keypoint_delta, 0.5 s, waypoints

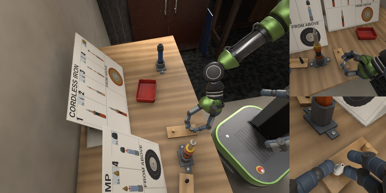R 139 648 259, -59 60 -54, -80 -33 50, 14, tips 0 -13 144, 12 22 146, -12 14 145. L 274 393 178, -79 57 23, 28 0 96, 126, tips 0 75 145, 12 -74 147, -12 -74 147. Camera 682, -7 84 54, 100 9 0

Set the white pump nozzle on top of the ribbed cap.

R500500500488495508510505494t500508498i500499500m500493497 L499499500501502500500502501
